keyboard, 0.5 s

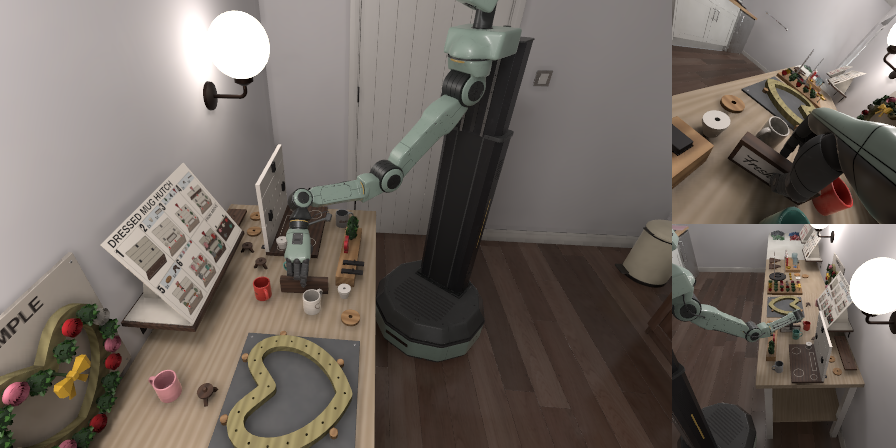R -110 838 865, 0 99 -16, -5 -16 -99, 15, tips 20 32 148, 21 81 150, 8 52 89, -13 48 80. Base. Camera 896, 0 58 81, 100 1 0

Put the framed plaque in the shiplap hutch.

> f1 s1 x8 thumb -1 4 0 index 0 -7 0
